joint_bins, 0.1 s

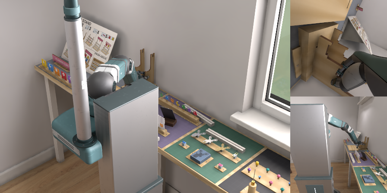R joints 52 98 41 -35 -79, 528 -659 917, -2 -95 -32, 100 -2 0, 2, tips 15 36 124, 21 53 125, 4 53 125. Torso joints 850. Base. Camera -1174 880 2245, 63 -56 -54, -67 -74 -1

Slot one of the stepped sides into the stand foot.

128 124 134 126 128 0 128 128 128 128 128 128 128 128 128 128 128 128 128
